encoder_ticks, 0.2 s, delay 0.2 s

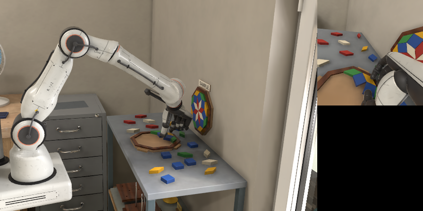R joints 8 22 101 34 56 -87, 650 69 29, -14 19 -97, 80 60 1, 20, tips 24 38 155, 24 96 157, 9 61 101, -14 58 87, -31 57 79. Torso joints 413. Base. Camera -21 -1311 618, 39 87 -28, 92 -40 3
2143,2297,3195,2435,2690,1063,20,24,38,155,24,96,157,9,61,101,-14,58,87,-31,57,79,413,0,0,2048

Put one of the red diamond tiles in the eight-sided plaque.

2047,2271,3218,2449,2617,1153,16,24,40,154,24,92,156,9,62,104,-14,57,93,-30,55,84,413,0,0,2048
